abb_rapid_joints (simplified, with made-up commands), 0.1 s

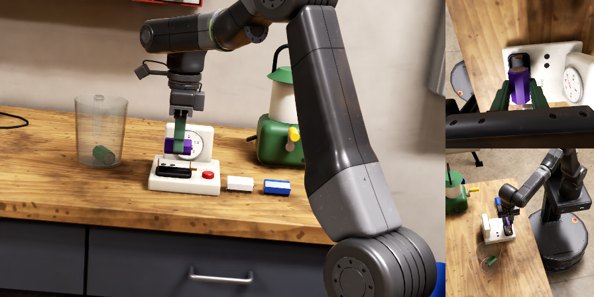R joints 51 39 63 0 78 -52, 368 -489 99, 0 0 -100, 1 -100 0, 31. Torso joints 402. Camera 336 826 490, -4 -96 -29, -99 2 10
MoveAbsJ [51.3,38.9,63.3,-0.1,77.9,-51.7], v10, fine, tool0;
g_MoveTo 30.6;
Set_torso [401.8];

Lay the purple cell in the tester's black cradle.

MoveAbsJ [50.9,39.4,62.6,0.1,77.8,-51.4], v80, fine, tool0;
g_MoveTo 0.0;
